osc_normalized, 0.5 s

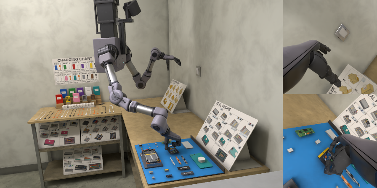R 491 -455 26, 0 0 -100, 76 65 0, 18, tips 16 23 108, 23 70 110, 5 43 74, -11 40 66, -27 38 60. L 480 345 444, 35 24 -91, -93 1 -35, 96, tips 15 12 123, 26 -105 124, 5 -106 125, -16 -106 122, -40 -102 103. Base. Camera 554 -1721 665, -18 96 -22, 98 17 -5

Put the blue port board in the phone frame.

[0.009, -0.002, -0.038, 0.000, 0.000, 0.000, 0.61, 0.000, 0.000, 0.000, 0.000, 0.000, 0.000, 0.000, 0.000, 0.000, 0.000, 0.000, 0.000, 0.000, 0.000, 0.000, 0.000, 0.000, 0.000, 0.000, 0.000, 0.000, -1.00, 0.000, 0.000, 0.000, 0.000, 0.000, 0.000, 0.000, 0.000, 0.000, 0.000, 0.000, 0.000, 0.000, 0.000, 0.000, 0.000, 0.000, 0.000]
